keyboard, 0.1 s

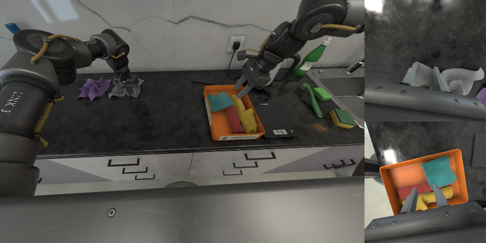R 240 360 399, -26 96 7, -4 -9 100, 39. L -296 508 539, 0 100 0, -100 0 8, 39. Base. Head -3 56. Camera 522, 0 83 56, 100 0 0

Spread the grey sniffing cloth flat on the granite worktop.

L> x2
